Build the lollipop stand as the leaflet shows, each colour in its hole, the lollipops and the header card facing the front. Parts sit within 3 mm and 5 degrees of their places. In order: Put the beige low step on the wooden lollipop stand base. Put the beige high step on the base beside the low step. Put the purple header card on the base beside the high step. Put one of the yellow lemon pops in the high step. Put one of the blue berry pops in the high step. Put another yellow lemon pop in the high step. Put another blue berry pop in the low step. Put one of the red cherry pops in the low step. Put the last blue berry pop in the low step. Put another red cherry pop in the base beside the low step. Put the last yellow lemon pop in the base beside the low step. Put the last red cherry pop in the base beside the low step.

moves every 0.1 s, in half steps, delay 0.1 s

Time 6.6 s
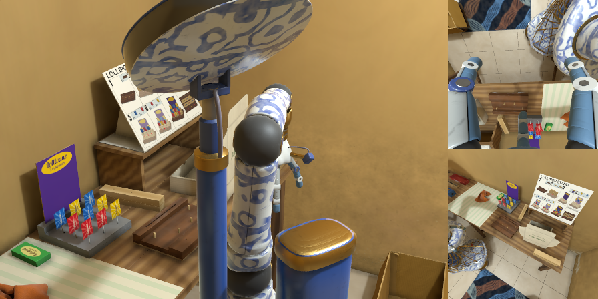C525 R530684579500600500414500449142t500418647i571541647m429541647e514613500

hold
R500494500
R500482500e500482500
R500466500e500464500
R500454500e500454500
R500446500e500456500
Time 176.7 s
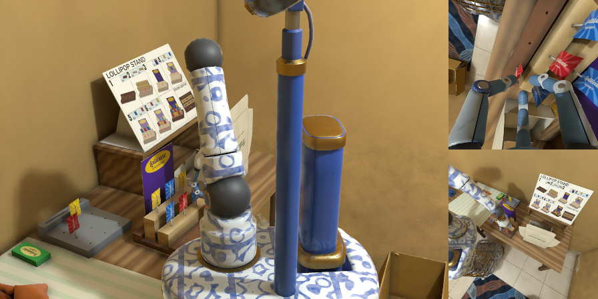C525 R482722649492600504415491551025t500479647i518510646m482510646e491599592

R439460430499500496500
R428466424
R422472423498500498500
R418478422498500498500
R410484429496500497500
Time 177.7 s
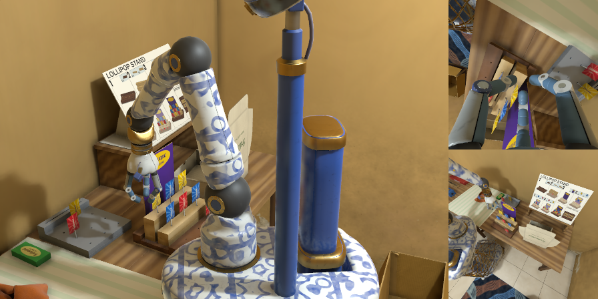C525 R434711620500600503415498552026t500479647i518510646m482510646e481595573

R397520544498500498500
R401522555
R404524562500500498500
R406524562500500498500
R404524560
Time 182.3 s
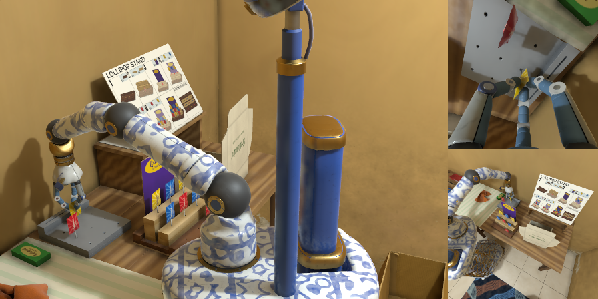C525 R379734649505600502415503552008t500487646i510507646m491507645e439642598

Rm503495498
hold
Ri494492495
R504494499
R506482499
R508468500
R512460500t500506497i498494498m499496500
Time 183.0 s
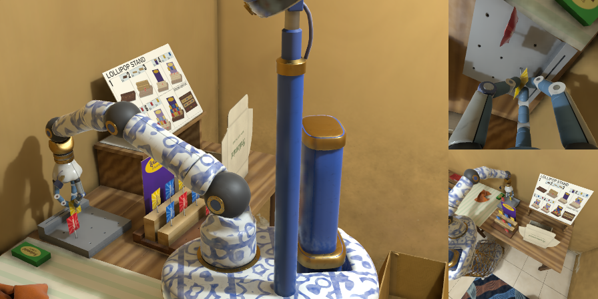C525 R379730650505600502415503552008t500487646i510507645m491506645e439640598

R527462499m498496500
R553470499t500507497
R580476490502498502500t500508496
R597480475
R602480460500498502500t500510495i497493497m500496499
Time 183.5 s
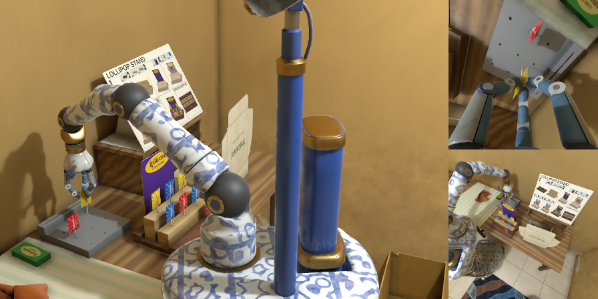C525 R394722647503600503414501551009t500486646i511507646m490506645e449623594

R601482447i496492496m501495498
R596484438500498500500t500511495i495492496m502495498
R592486431500496500500t500510495
R590486429498496502500m501495498
R588486428498498502500
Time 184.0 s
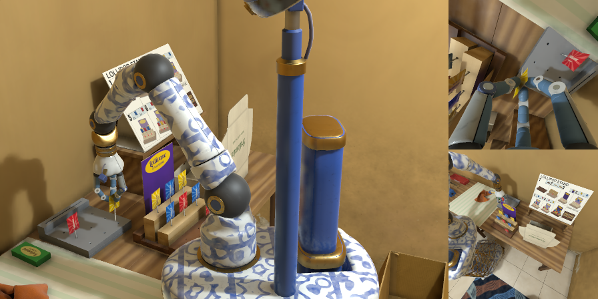C525 R418718630501600503413499549008t500486646i511506645m491506645e466603582

R590488429498498502500
R593490433i496491496m500495499
R601494447500498500500
R607498465500496502500
R610504490
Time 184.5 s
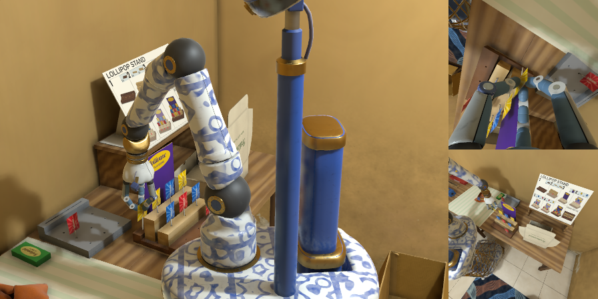C525 R443716614498600504412496547009t500486646i511506645m491506645e486593570

R609512518498498500500
R603520544498498500500
R600524561500498502500
R586524569
R575526571500498500500
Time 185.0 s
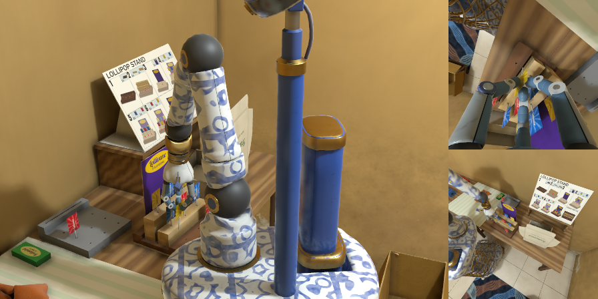C525 R469720624496600503411495545008t500486646i511506645m491506645e492593575

R561524563
R545522550
R530518535
R518516522t500509495i497494497m499496499
R510514512t500507496i498495498m498497500
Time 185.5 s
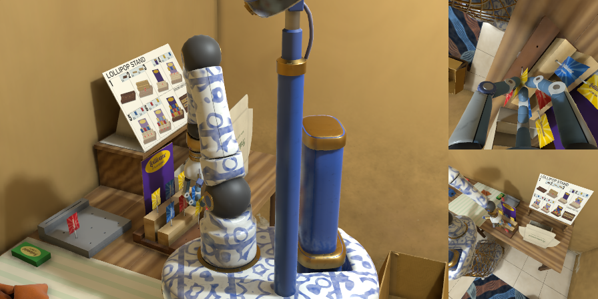C525 R479724636496600503411495544009t500486646i511506645m491506645e491596586

R507512504
R504508501t500508496
Rt500510496
hold
hold
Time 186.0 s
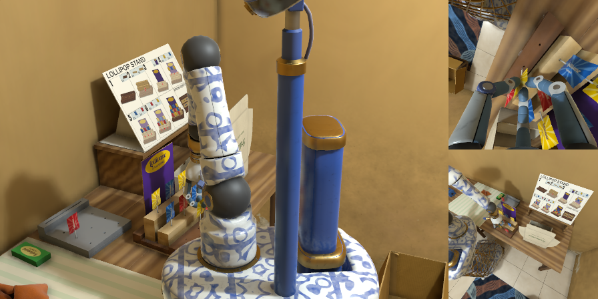C525 R479726636496600503411495544009t500486646i511506645m490506645e490597588

Rt500508496
hold
hold
R506504501
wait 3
R502506500
R500508500502500500500
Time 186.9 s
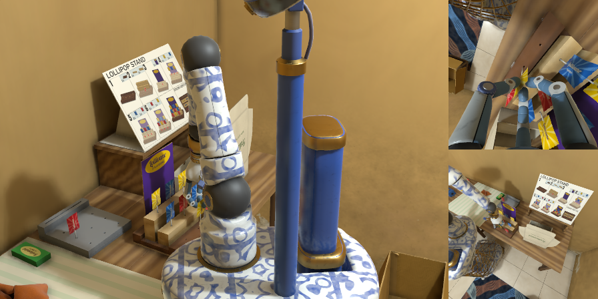C525 R479726636496600503411495544009t500486646i511507645m490506645e490597588

R498510500
R498510500502502498500
R500512502
R502514502
R503514505
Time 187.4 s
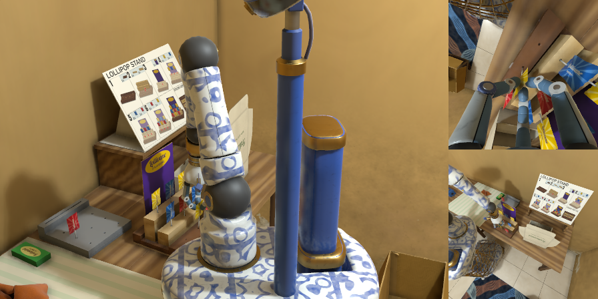C525 R478728636497600505411495545009t500486646i511507645m490506645e489598589

R503512505500500502500
R501512504499500504500
R501512504499500504500
R501514504499500506500
R501514504497500505500
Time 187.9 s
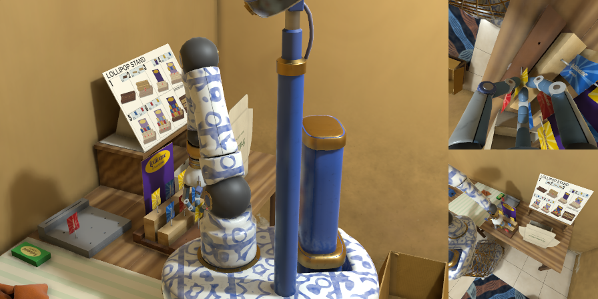C525 R477731637494600504411493545009t500486646i511507645m490506645e490599593

R503512505497500505500
R502512502
R502512500499500504500
R502512500
R504510503
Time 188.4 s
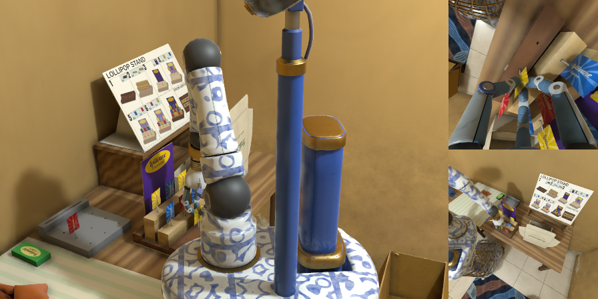C525 R477733638491600503411491545009t500487646i511507646m490506645e491601596

R504502499i497493497m500496499
R502502498t500508496m500495499
hold
hold
hold
hold
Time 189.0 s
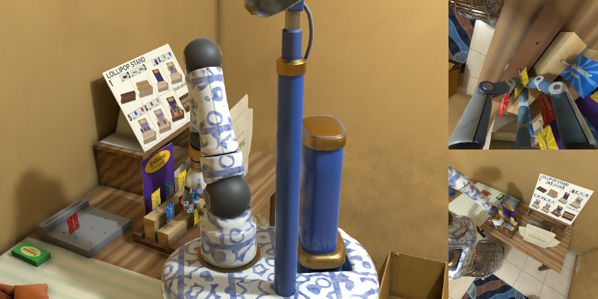C525 R477733638491600503411491545009t500486646i511507645m490506645e491600596

R504504501502500500500
R502502498504500499500
R501502496507500497500
R499504496507500497500t500507497i497495498m500496499
Rt500502499i499498499m500499500
Rt500499500i501500500m499500500
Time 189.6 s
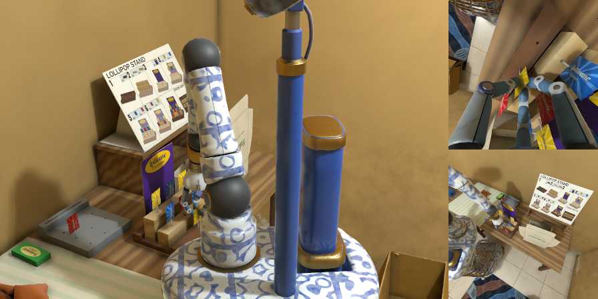C525 R476733637493600507411491545009t500486646i511507646m490506645e490600594

R504504501500500500500t500499500i501500500m499501500
Rt500498500i502501500m498501500
Rt500498500i503501500m497501500
Rt500496500i504502500m496502500
hold
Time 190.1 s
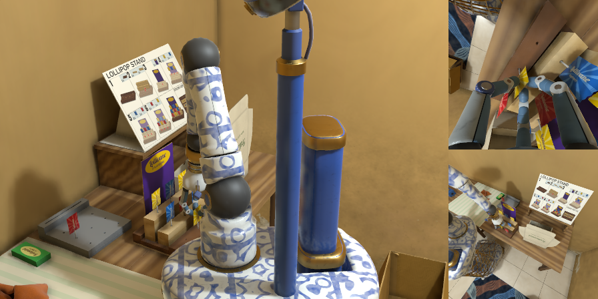C525 R476733637493600507411491545015t500483646i513508646m488508645e490600594

Rt500497500i503501500m496502501
hold
Ri502501501m497501501
hold
hold
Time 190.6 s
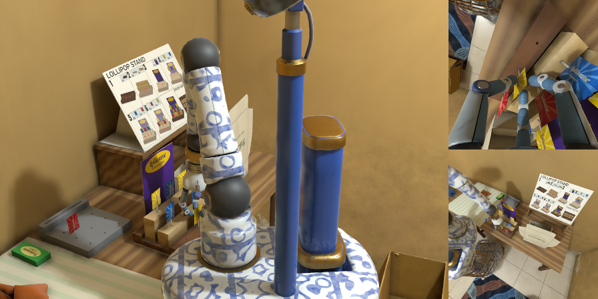C525 R476733637493600507411491545024t500480646i517510646m483510646e490600594

R504490501t500499500
R504474501i501500500
R500456498
R491444492
R466438479498502498500
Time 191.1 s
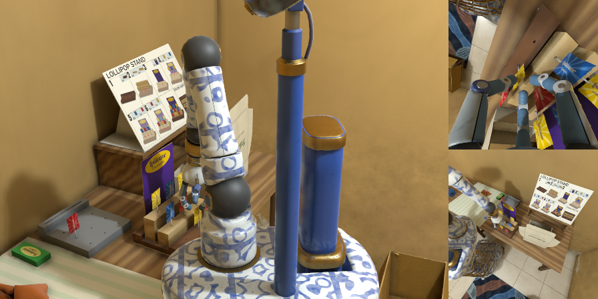C525 R475724636493599507411491545025t500479646i518510647m483510646e491596585

R442440464
R421448455496502497500
R412458451496502497500
R405468454496502497500
R399476457496502497500
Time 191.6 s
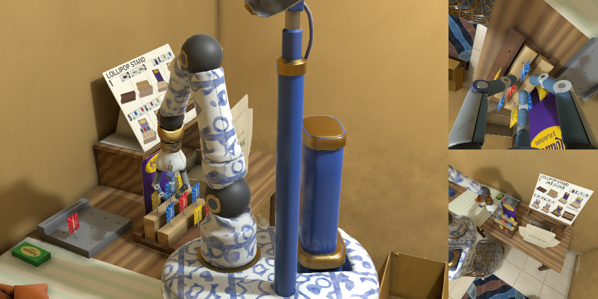C525 R454710625497600506412494547025t500479646i518510647m483510646e491592570

R393486464498502498500
R390496471498502498500
R391506484496504497500
R389516496496504497500
R392528511496502497500
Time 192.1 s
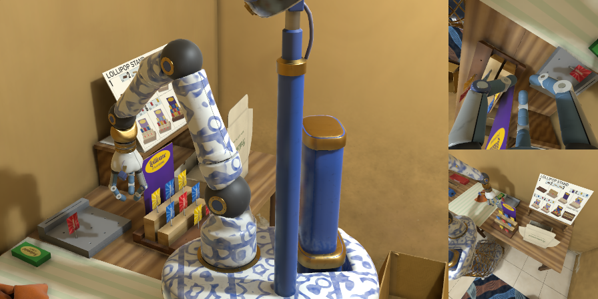C525 R424709619501600504413499549025t500479646i518510647m483510646e476596573

R394534521498502498500
R396538530498502500500
R397540534498502500500
R404538531500502500500
R413530525500502500500
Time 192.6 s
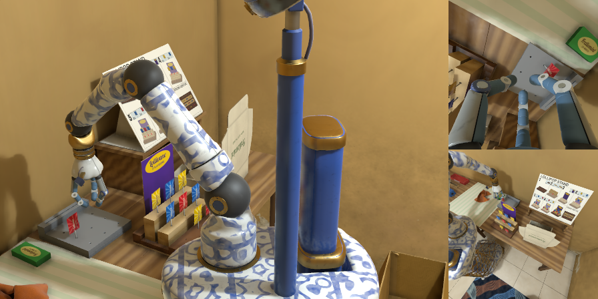C525 R396718626505600502414503551025t500479646i518510647m483510646e453612581

R431522517
R449518510
R468514506
R485512503
R497512504
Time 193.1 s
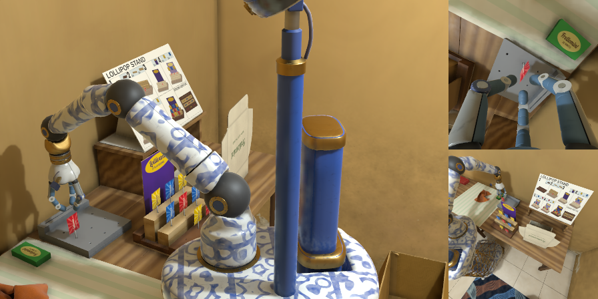C525 R383722628505600502414504551025t500479646i518510647m483510646e444622585

R502510502
R504504501500502500500
hold
R504500501500500500500
hold
R504502501
